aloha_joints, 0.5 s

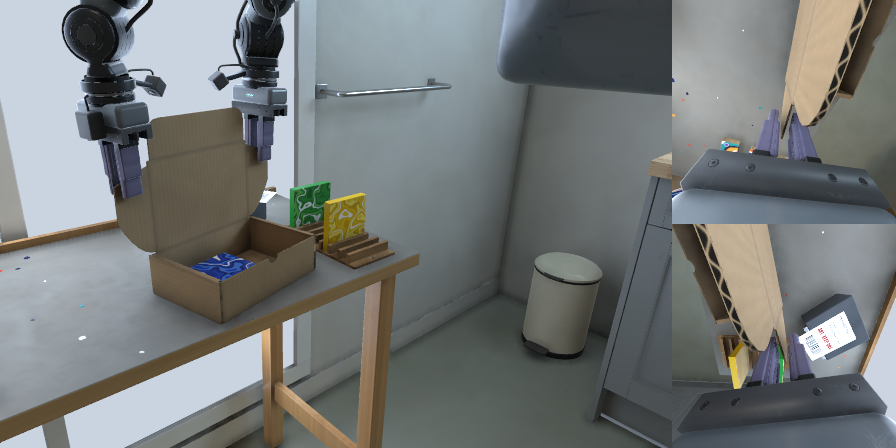R joints 103 16 -128 73 -58 24 -119, 590 -145 190, 0 6 -100, 100 -2 0, 18. L joints 100 17 -120 70 -64 19 -124, 592 141 189, 0 -5 -100, -100 0 0, 18. Torso joints 647. Base. Camera -47 564 410, 51 -78 -36, -83 -55 3
[1.737, 0.290, -2.098, 1.228, -1.124, 0.340, -2.171, 0.19, 1.805, 0.275, -2.227, 1.279, -1.007, 0.410, -2.077, 0.19, 0.647, 0.000, 0.000, 0.000]

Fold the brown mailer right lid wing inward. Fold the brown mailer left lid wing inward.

[1.738, 0.292, -2.098, 1.232, -1.124, 0.338, -2.170, 0.11, 1.805, 0.274, -2.228, 1.278, -1.007, 0.411, -2.078, 0.09, 0.647, 0.000, 0.000, 0.000]
